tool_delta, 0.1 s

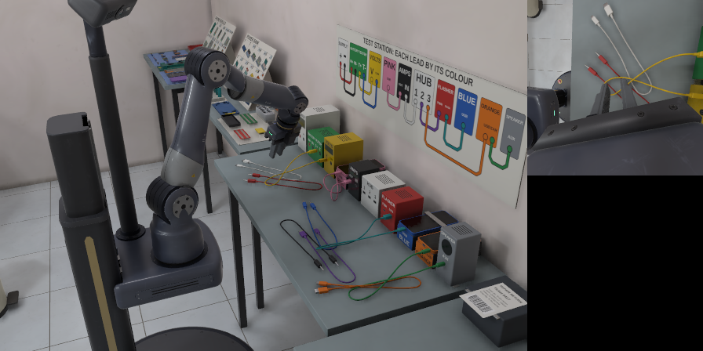R 9 730 1632, -27 91 31, 77 1 64, 22. Base. Camera 1638, -2 45 89, 100 4 0

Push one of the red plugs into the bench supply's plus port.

R530489515512500473500 B500500500
